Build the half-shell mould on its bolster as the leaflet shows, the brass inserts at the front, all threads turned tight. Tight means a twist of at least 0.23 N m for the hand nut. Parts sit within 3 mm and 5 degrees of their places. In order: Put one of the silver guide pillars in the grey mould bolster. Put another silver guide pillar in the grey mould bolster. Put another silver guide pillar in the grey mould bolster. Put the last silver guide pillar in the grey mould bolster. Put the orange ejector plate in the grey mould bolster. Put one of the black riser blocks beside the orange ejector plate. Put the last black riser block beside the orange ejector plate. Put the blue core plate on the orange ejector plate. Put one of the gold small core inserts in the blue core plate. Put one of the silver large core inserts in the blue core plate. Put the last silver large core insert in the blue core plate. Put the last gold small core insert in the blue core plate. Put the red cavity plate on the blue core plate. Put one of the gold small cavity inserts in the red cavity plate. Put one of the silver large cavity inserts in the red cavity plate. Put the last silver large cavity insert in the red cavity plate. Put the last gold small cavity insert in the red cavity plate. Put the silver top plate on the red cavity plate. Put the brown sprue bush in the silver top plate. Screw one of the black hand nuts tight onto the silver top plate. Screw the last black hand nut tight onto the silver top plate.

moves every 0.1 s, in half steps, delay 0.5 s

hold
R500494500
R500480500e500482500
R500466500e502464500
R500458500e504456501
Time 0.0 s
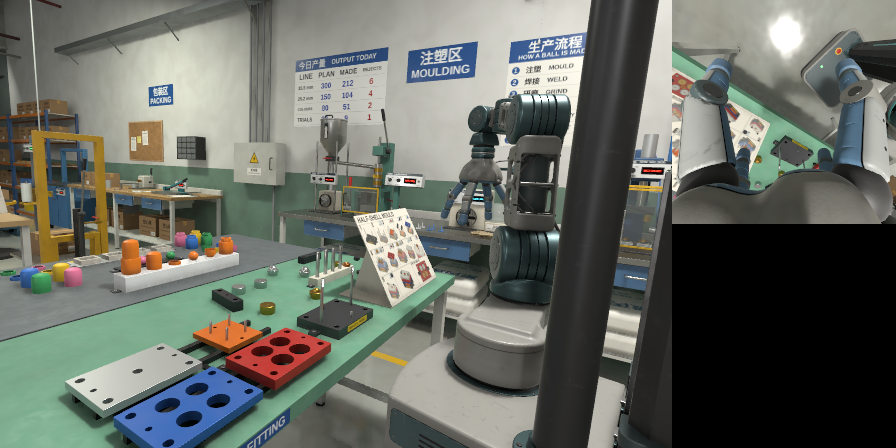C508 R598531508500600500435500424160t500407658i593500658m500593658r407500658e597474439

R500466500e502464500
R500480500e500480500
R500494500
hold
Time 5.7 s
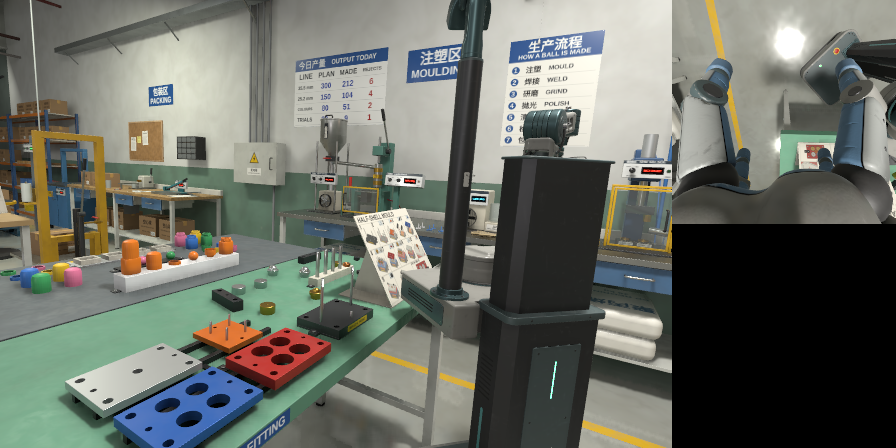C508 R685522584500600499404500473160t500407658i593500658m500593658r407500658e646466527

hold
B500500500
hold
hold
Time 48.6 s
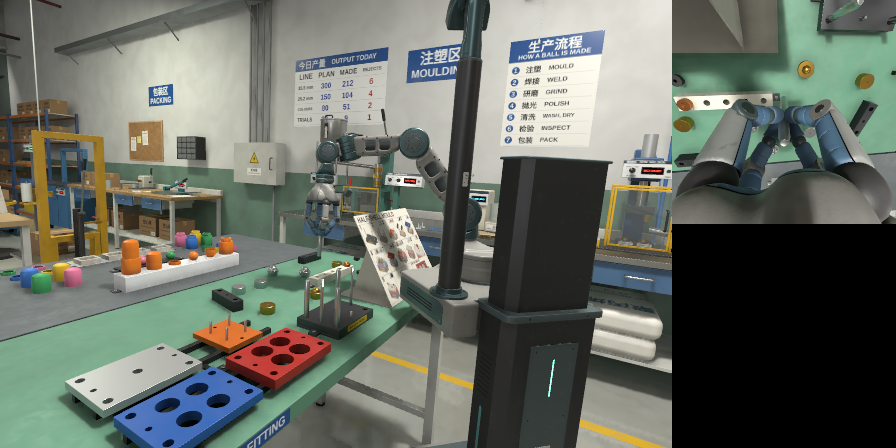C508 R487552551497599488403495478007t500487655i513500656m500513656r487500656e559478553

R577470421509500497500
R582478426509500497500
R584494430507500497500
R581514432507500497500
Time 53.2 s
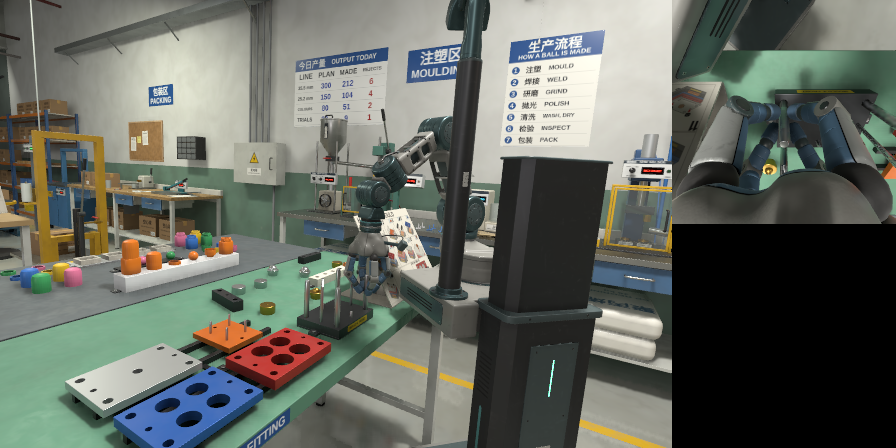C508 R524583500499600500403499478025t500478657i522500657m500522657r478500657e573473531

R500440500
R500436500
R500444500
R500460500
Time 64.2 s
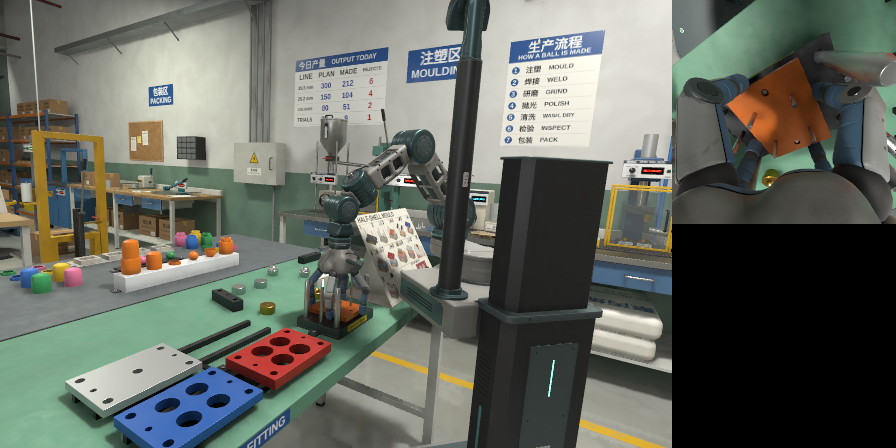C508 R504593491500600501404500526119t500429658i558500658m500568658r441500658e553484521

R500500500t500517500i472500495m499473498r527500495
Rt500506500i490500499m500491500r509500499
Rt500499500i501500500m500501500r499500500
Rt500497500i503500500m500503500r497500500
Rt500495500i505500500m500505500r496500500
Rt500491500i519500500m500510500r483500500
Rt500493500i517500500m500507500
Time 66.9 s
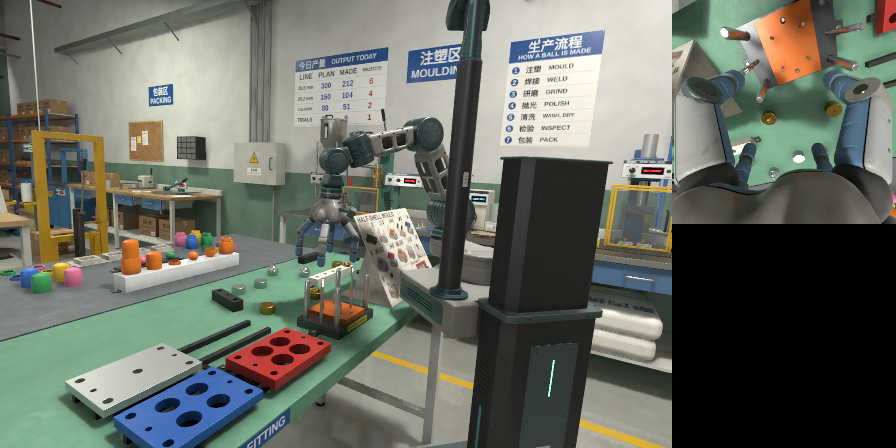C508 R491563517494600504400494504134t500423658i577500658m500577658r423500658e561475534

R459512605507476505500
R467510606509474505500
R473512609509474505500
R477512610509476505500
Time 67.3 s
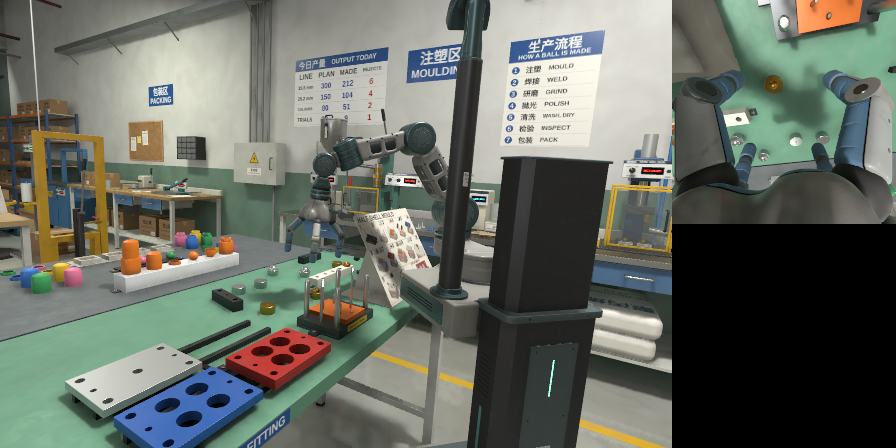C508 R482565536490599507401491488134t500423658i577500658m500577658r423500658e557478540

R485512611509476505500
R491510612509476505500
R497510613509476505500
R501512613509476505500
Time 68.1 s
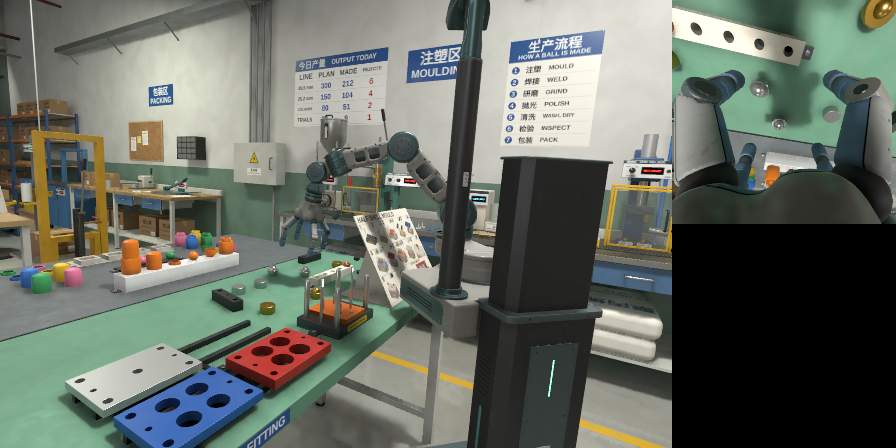C508 R472570582480597512413488453134t500423658i577500658m500577658r423500658e552484557

R507512612512476504500
R505512610512476504500
R505510612512478504500
R507510612512478502500
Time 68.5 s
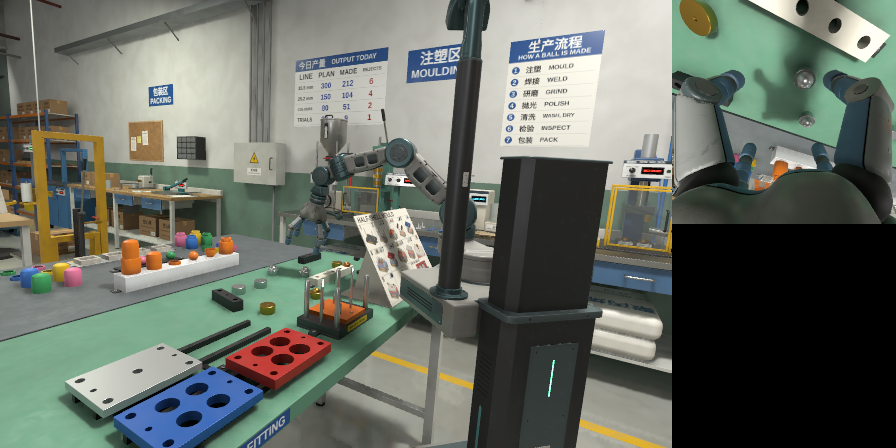C508 R474572608475596515424491436134t500423658i577500658m500577658r423500658e552489567

R506510606512480502500
R504510592512482504500
R504508567510486504500
R503504543506492501500
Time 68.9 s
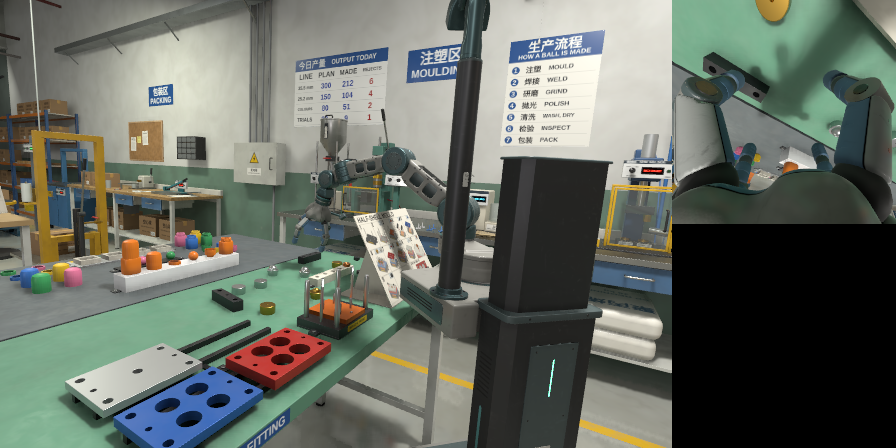C508 R475575632471594518436495423134t500423658i577500658m500577658r423500658e552496578

R501500518
R499500506
hold
hold
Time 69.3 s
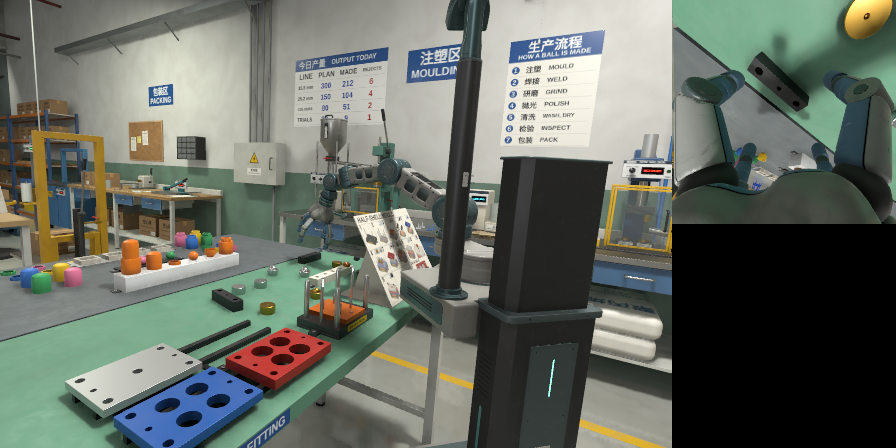C508 R476576648467592520446499416134t500423658i577500658m500577658r423500658e551504588

hold
Rt500506502i497500501m500498501r503500501
Rt500530508i490500505m500486506r514500506
Rt500558506i468500510m500468510r530500510
Rt500578494i456500509m500457509r546500508
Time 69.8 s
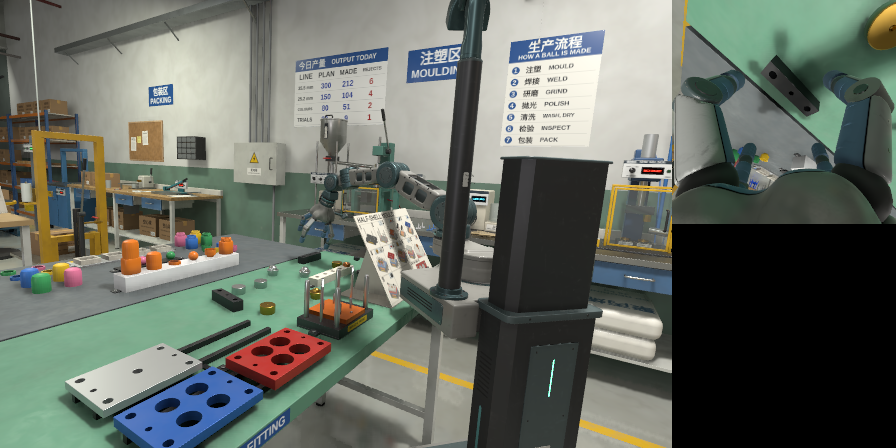C508 R476577650467592521447500415134t500423658i577500658m500577658r423500658e550505589

Rt500577477i462500505m500462505r535500505
Ri474500501m500478501
Rt500527482i487500499m500493500
Rt500505496i493500499m500502500r504500499
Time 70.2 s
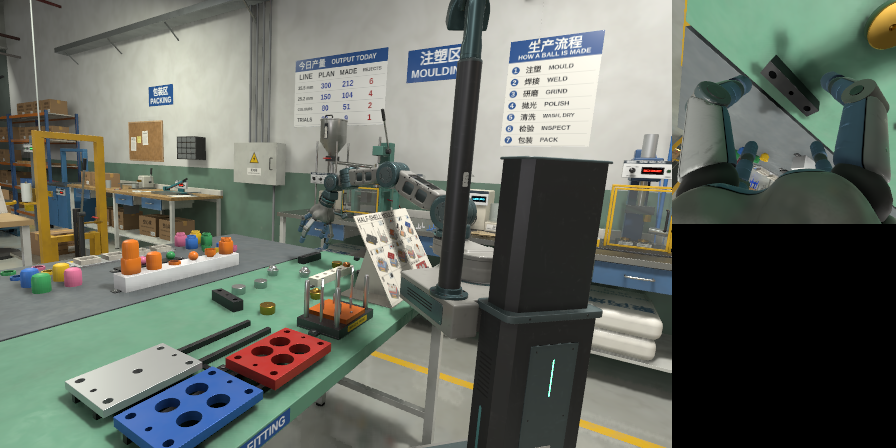C508 R476577650467592521447500415075t500465666i560500665m500558665r441500665e550505589

Rt500500499i488500492m500491494r514500492
Rt500488506i492500480m500481478r510500479
Rt500480510i497500463m500485462r510500463
Rt500480509i502500466m500491463r501500467
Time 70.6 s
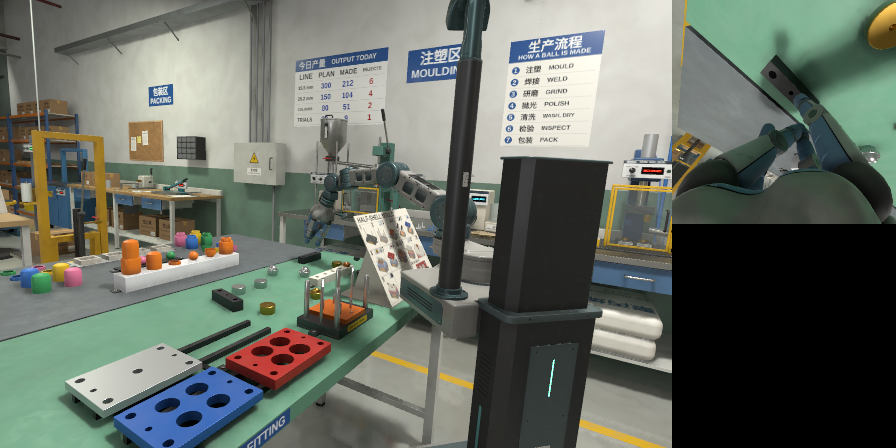C508 R476577650467592521447500415000t500522647i529500668m500535669r469500668e550505589

Rt500483508i504500477m500494473r497500478
Rt500494502i503500491m500500487
Rt500497501i503500497m500503496r495500497
Ri501500496m500500495r498500496
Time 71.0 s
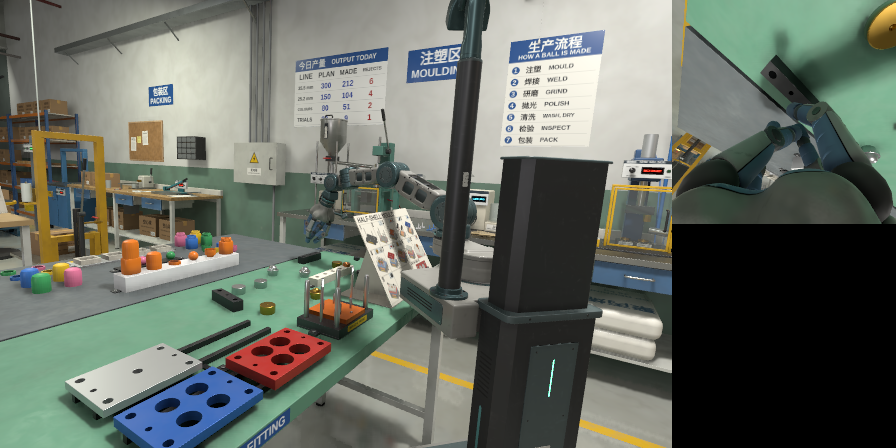C508 R476577650467592521447500415000t500511652i517500644m500527649r483500643e550505589

Rt500492501m500496502
Rm500502504
Rt500492501m500509506
Rt500488503m500509506
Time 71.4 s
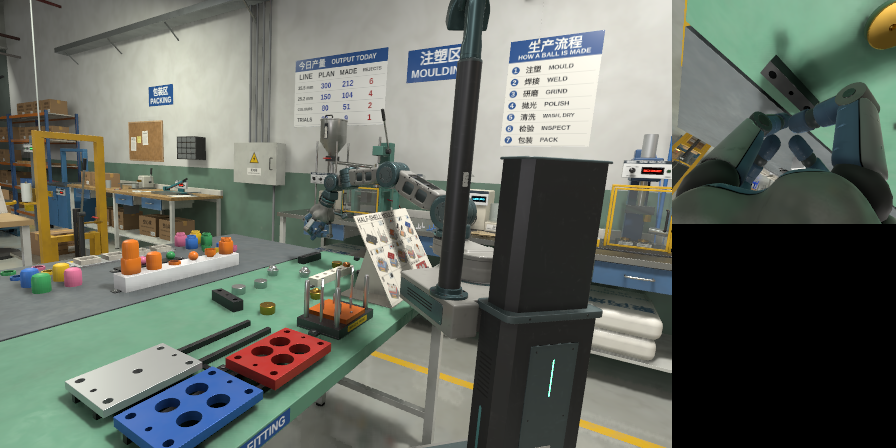C508 R476577650467592521447500415003t500500657i521500629m500522629r480500629e550505589

Rt500486504m500510505
Rt500485504m500507504
Rt500485503m500506504
Rt500485502m500505504
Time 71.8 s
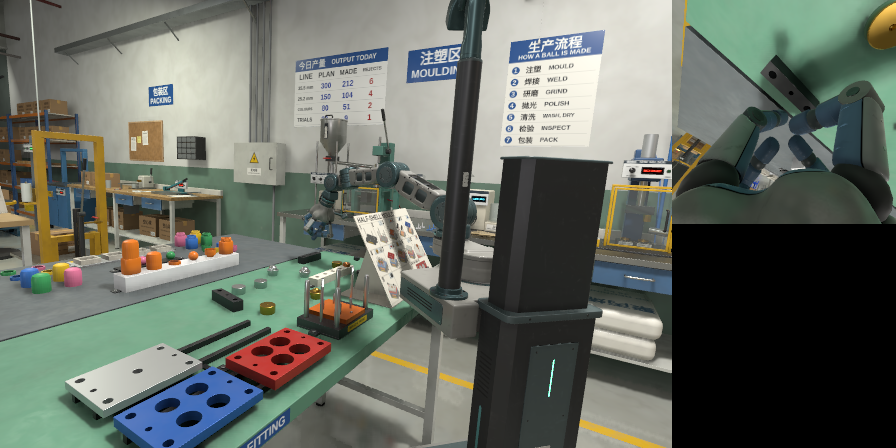C508 R476577650467592521447500415012t500493658i521500625m500524631r479500625e550505589

Rt500485502
Rt500485501m500504503
Rt500484500m500504503
Rt500485500m500503503
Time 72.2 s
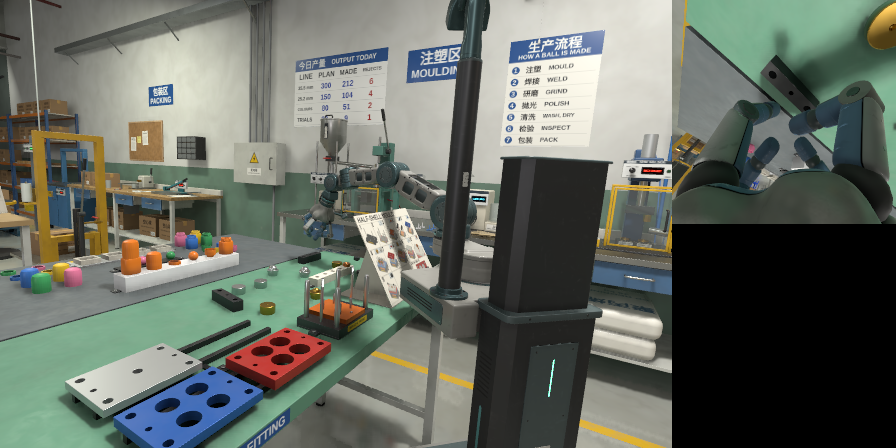C508 R476577650467592521447500415040t500475663i521500625m500534637r479500625e550505589

Rt500484499m500503503
Rt500494497m500496502
Rt500493496m500503503
Rt500483497m500504503
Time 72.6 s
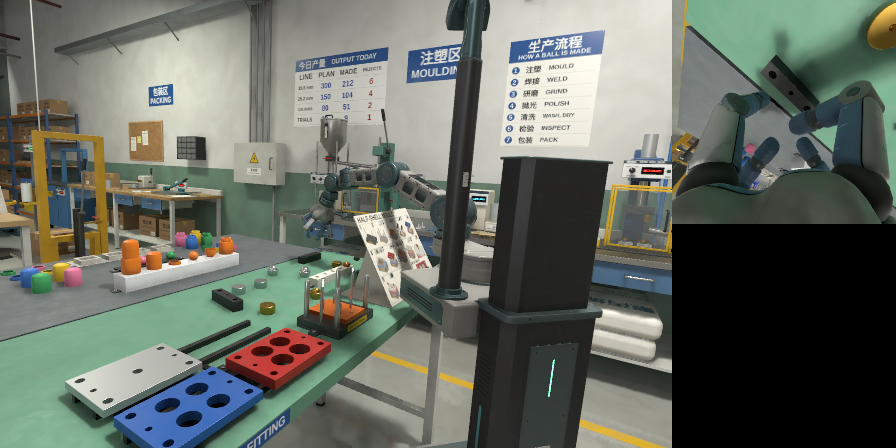C508 R476577650467592521447500415067t500453664i521500625m500539641r479500625e550505589

Rt500478498m500507503
Rt500479497m500506503
Rm500505503
Rm500504502
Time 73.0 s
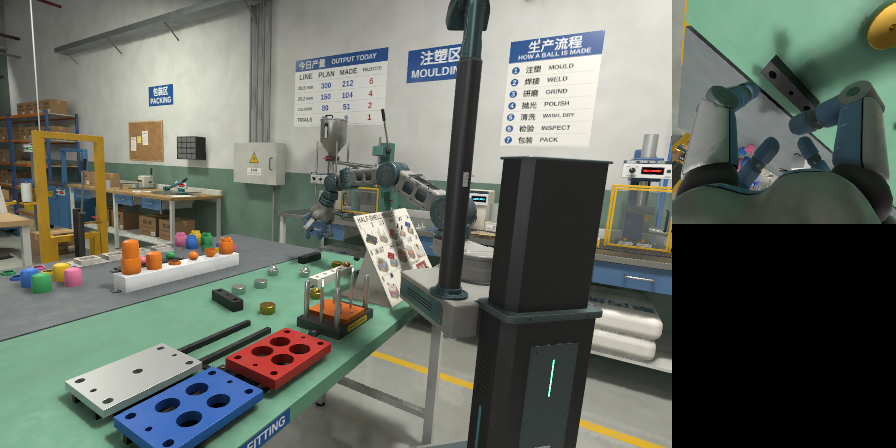C508 R476577650467592521447500415079t500441661i521500625m500540644r479500625e550505589

Rm500504502
Rm500504502
Rm500504502
Rm500504502
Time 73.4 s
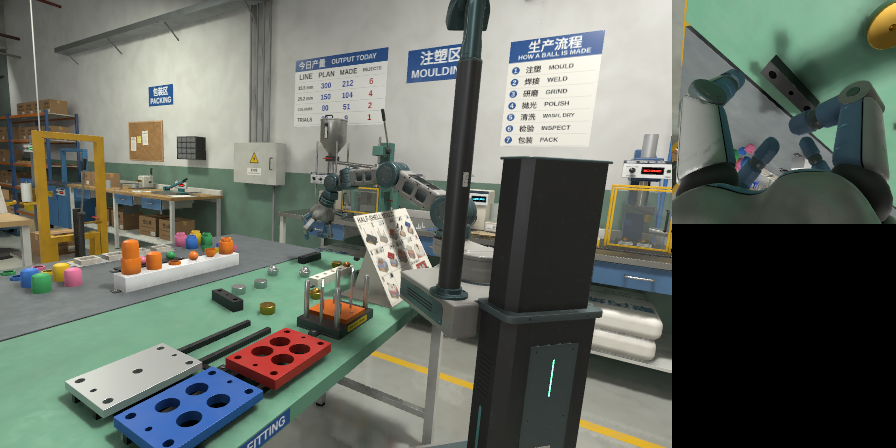C508 R476577650467592521447500415108t500419658i521500625m500546648r479500625e550505589

Rm500504502
Rm500504502
Rm500504502
Rm500504502
Rm500504502
Rm500504502
Rm500504501
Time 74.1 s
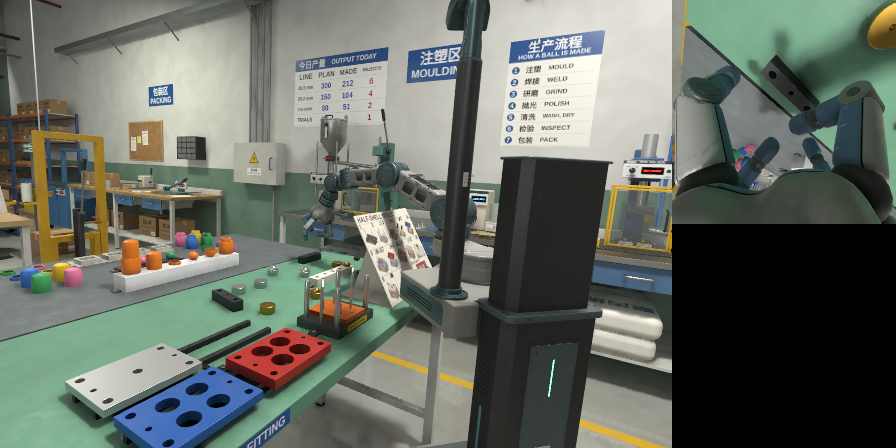C508 R476577650467592521447500415118t500417658i521500625m500555652r479500625e550505589

Rm500505501
Rm500505501
hold
Rm500504501
Rm500504501
Rm500504501
Rm500504501
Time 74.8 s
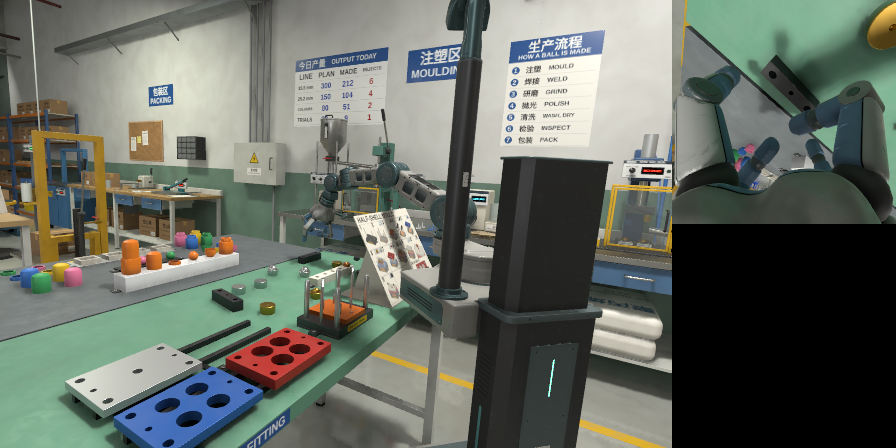C508 R476577650467592521447500415127t500417658i521500625m500563655r479500625e550505589

Rm500504501
Rm500504501
Rm500504501
Rm500505500
Rm500505500
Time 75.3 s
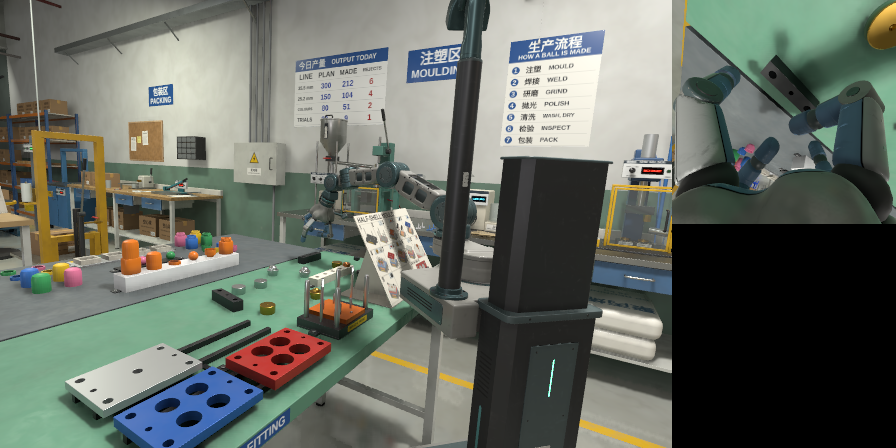C508 R476577650467592521447500415134t500417658i521500625m500570657r479500625e550505589

Rm500505500
Rm500504500
Rm500504500
Rm500504500
Rm500504500
hold
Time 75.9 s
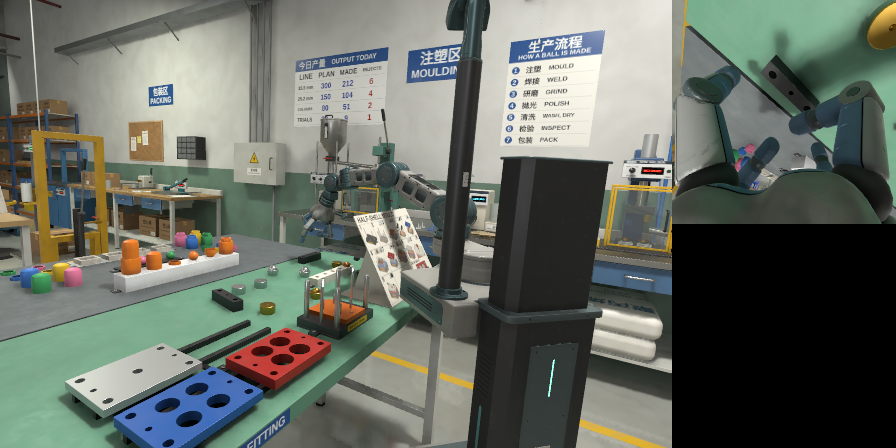C508 R476577650467592521447500415140t500417658i521500625m500576657r479500625e550505589

hold
R500512500
R500530500
R500558500
R500576502502498502500e498536510
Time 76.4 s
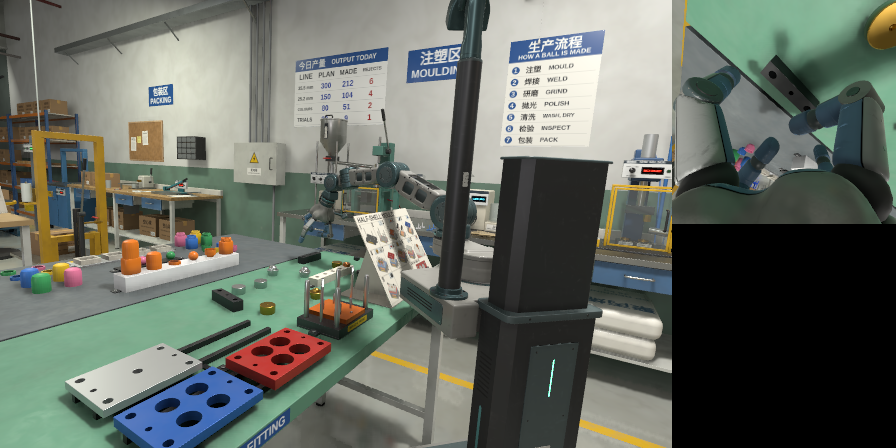C508 R476577650467592521447500415147t500417658i521500625m500583657r479500625e550505589

R495578505e494544511
R493568507
R487550506500500500500
R489534504
R495516505
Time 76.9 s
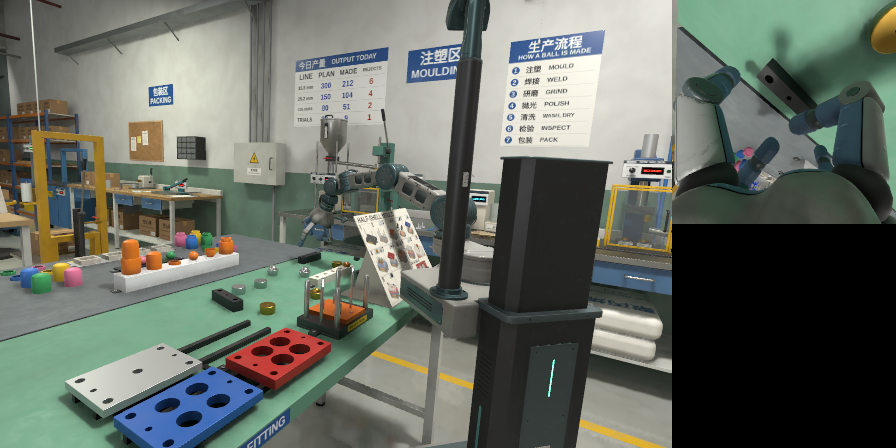C508 R476587650467592521447500415147t500417658i521500625m500583657r479500625e549510590

hold
hold
hold
Rt500510500m500488502
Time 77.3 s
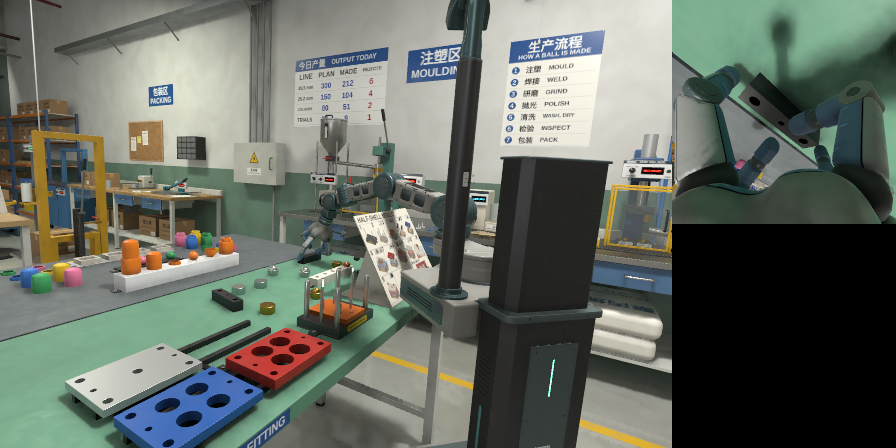C508 R474598652467592521447500415147t500417658i521500625m500583657r479500625e546518592

hold
Rt500510500m500489502
Rm500492500
Rt500503500m500492500
Rt500505499m500492500
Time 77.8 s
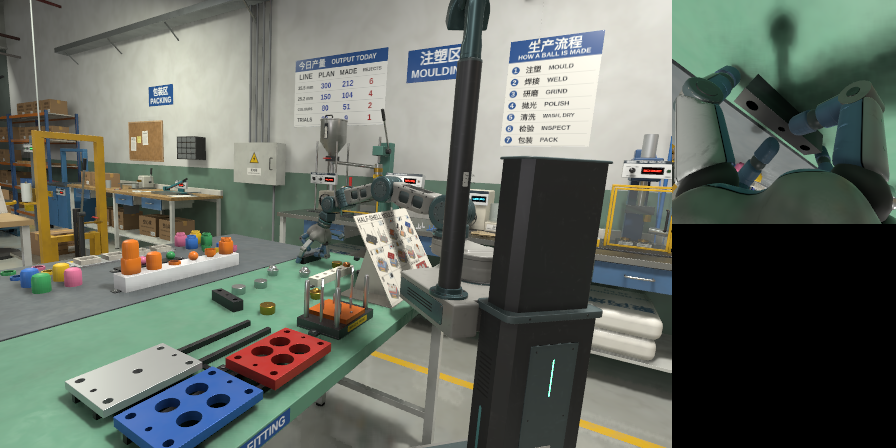C508 R473599652466592521447500415137t500422658i521500625m500578658r479500625e546518592

Rt500508499m500492501
Rt500510499
Rt500511500
Rt500511501
Rt500510502
hold
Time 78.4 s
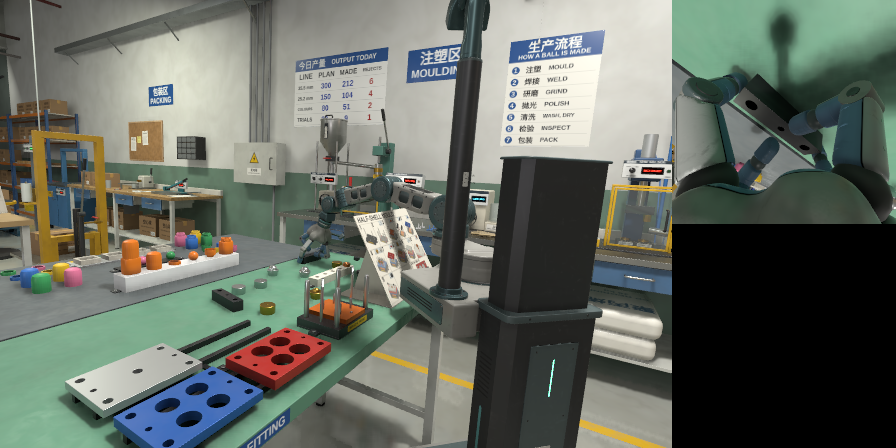C508 R473599652467592521447500415126t500427657i521500625m500572659r479500625e546518592

hold
hold
Rt500497500m500494500
Rt500495500m500489501
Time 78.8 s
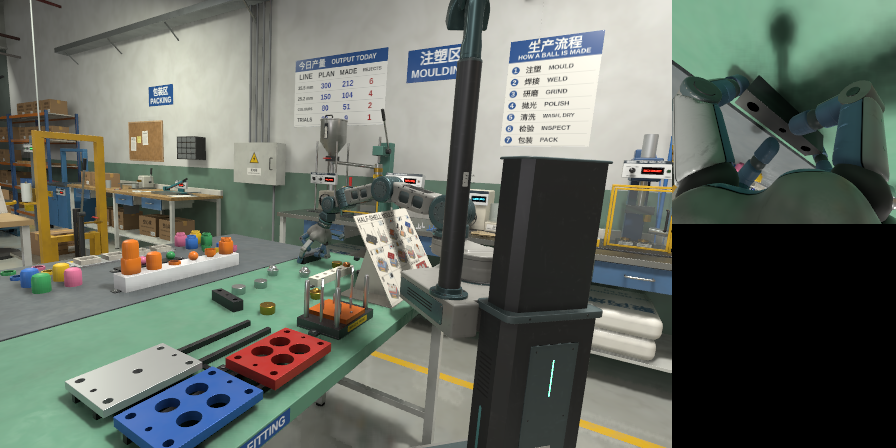C508 R474599652466592521447500415125t500431657i521500625m500575659r479500625e546518592

Rt500494500
hold
Rt500502500
Rt500507500m500493500
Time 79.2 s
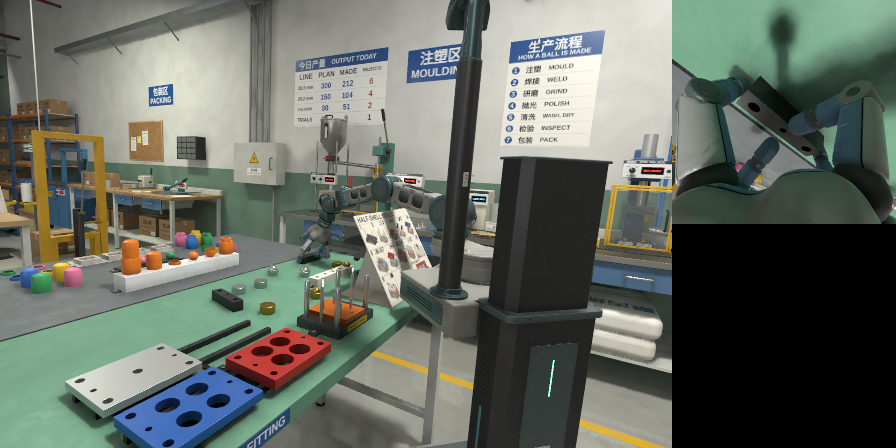C508 R473599652467592521447500415126t500431658i521500625m500576658r479500625e546518592

Rt500512499m500493500
hold
Rt500504501
Rt500504502
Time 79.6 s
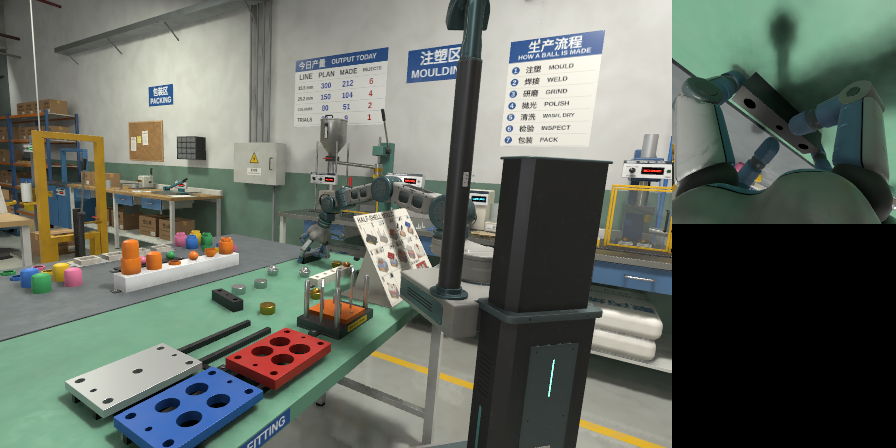C508 R473599652467592521447500415127t500424658i521500625m500570659r479500625e546518592

Rt500505503
Rt500507503
Rt500509502
Rt500510500m500490500
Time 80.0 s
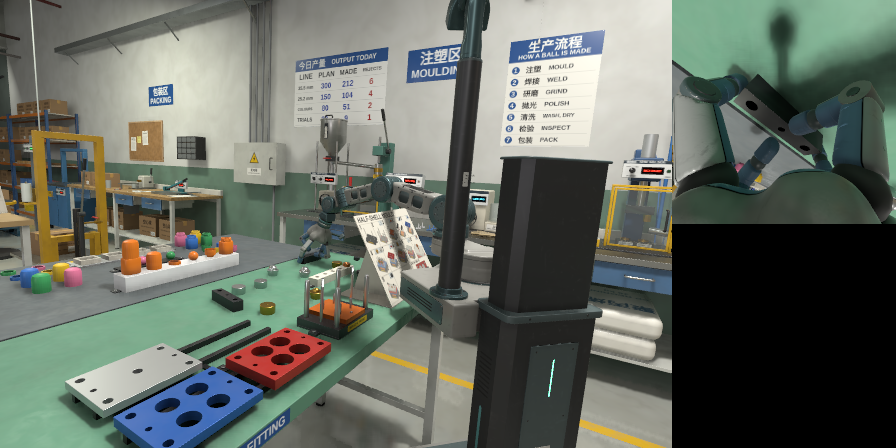C508 R474599652466592521447500415126t500427657i521500625m500572658r479500625e546518592

Rt500509499
Rt500506498
Rt500504497
Rt500505497
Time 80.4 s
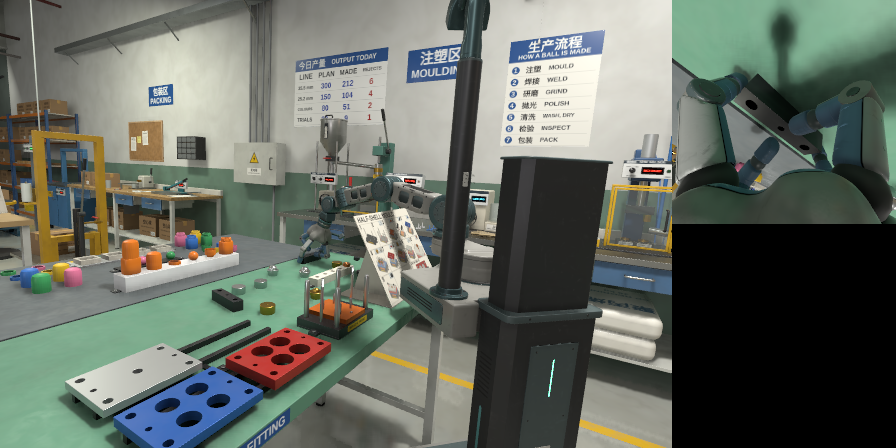C508 R473599652467592521447501415125t500428659i521500625m500572658r479500625e546518592

Rt500506499m500489501
hold
hold
hold
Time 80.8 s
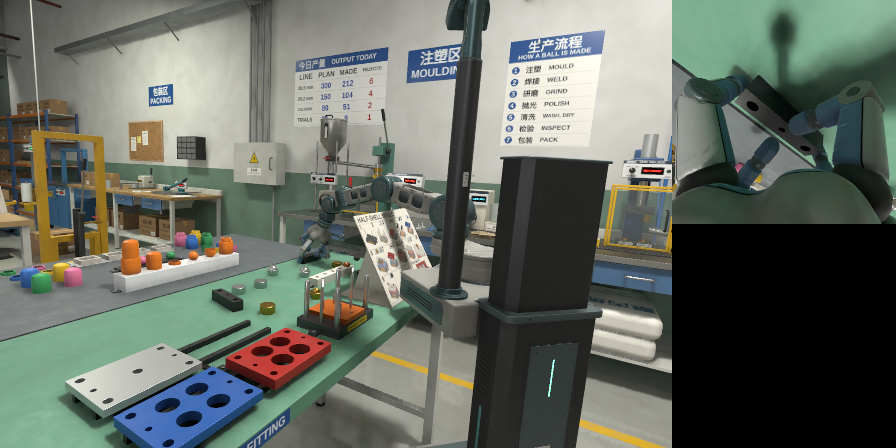C508 R473599652467592521447500415125t500428656i521500625m500573658r479500625e546518592

hold
hold
hold
R500496500
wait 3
Rt500486498m500488501
Rt500481497m500487501
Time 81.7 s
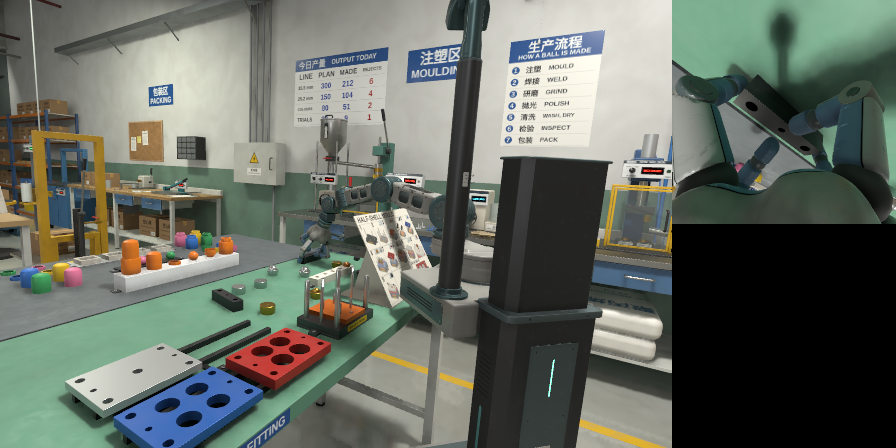C508 R473599652467592521447500415125t500428655i521500625m500573658r479500625e546518592

Rt500479495
Rt500492498m500493500
R502500500t500506501m500494500
Rt500511503m500493500
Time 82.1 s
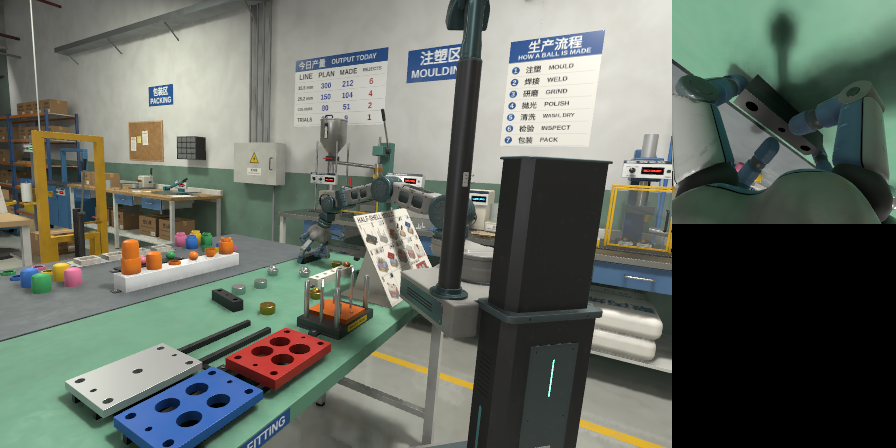C508 R473599652467592521447500415126t500426655i521500625m500571658r479500625e546518592

Rt500510502m500493500
Rt500511502m500492500
Rt500515503m500491500
Rt500519503m500490499
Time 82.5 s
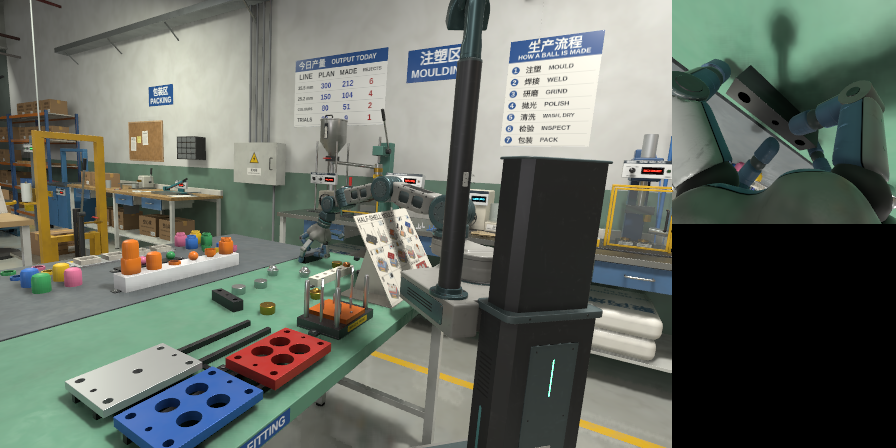C508 R473599652466592521447500415132t500410652i521500625m500561659r479500625e546518592

Rt500520503
Rt500520503
Rt500517502
R501500494
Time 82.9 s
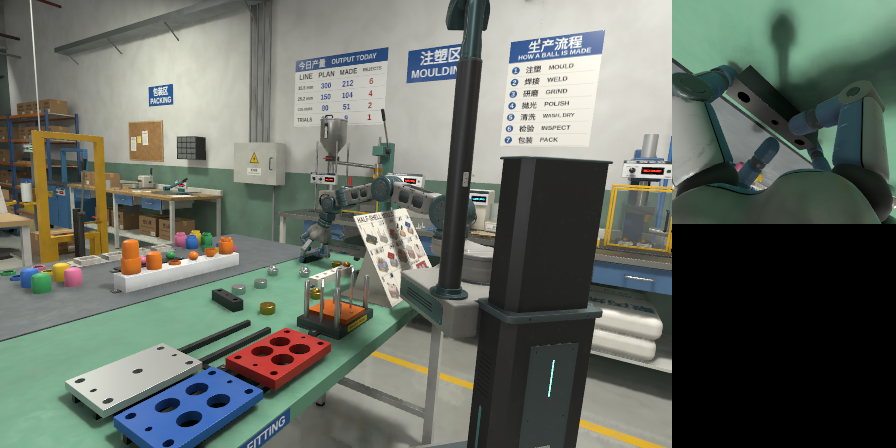C508 R474599652466592521447500415125t500418654i521500625m500562659r479500625e546518592

R502500484
R506500477
R507500469
R507500467
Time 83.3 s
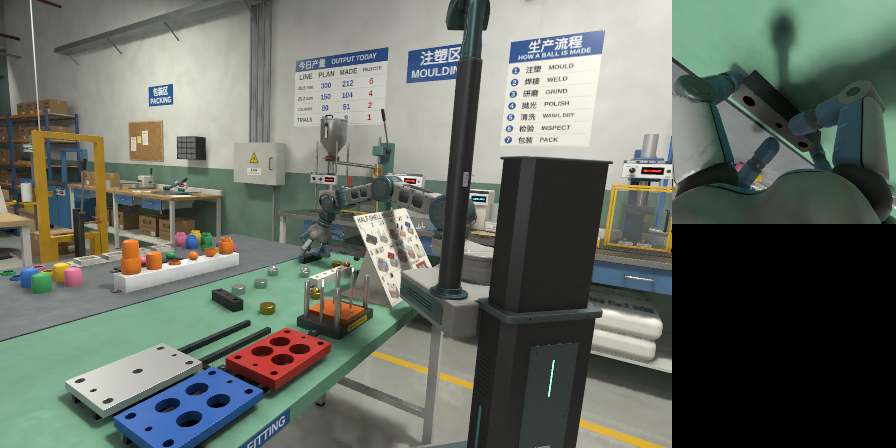C508 R474599652467592521447501415124t500425656i521500625m500568658r479500625e546518592

R507500467
R507500467
R507500467
R507500467
